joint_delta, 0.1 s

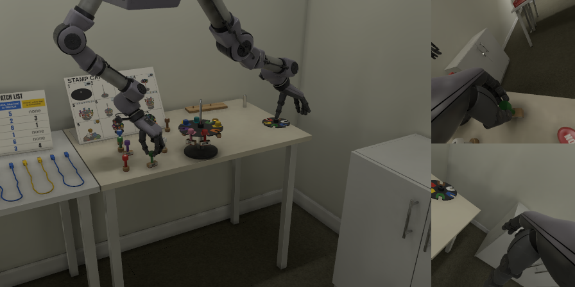R joints 33 -16 36 152 35 -158, 604 17 991, 0 0 -100, 100 0 0, 96, tips 15 -12 123, 26 105 124, 5 106 125, -16 106 122, -40 102 103. L joints -42 3 93 54 -35 -87, 77 191 864, 0 0 -100, -67 74 0, 17, tips 14 -31 124, 22 -62 126, 5 -63 125, -11 -40 63, -27 -38 56. Torso joints 769. Base. Camera -496 -1306 1608, 46 79 -41, 87 -50 1

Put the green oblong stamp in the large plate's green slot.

L500500500500500500485t501489497i500506498m500505498r500500497l500500498 B500500500
